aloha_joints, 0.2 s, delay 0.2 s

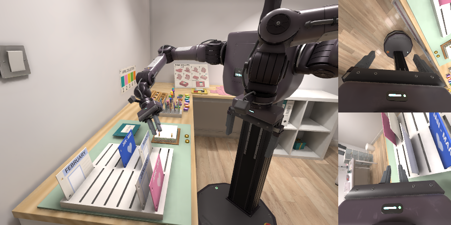R joints 80 76 -103 107 -30 30 -76, 466 -187 129, 16 79 -59, 46 -59 -66, 20. L joints 121 45 -115 117 -76 28 159, 397 161 222, -15 -10 -98, -1 -99 10, 110. Torso joints 719. Base. Camera 839 348 465, -59 -72 -36, -78 63 3
[2.119, 0.783, -2.013, 2.040, -1.319, 0.495, 2.774, 1.00, 1.393, 1.322, -1.798, 1.868, -0.532, 0.525, -1.322, 0.18, 0.719, 0.000, 0.000, 0.000]

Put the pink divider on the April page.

[2.118, 0.784, -2.014, 2.042, -1.317, 0.492, 2.774, 1.00, 1.474, 1.082, -1.809, 1.891, -0.495, 0.167, -1.350, 0.18, 0.720, 0.000, 0.000, 0.000]
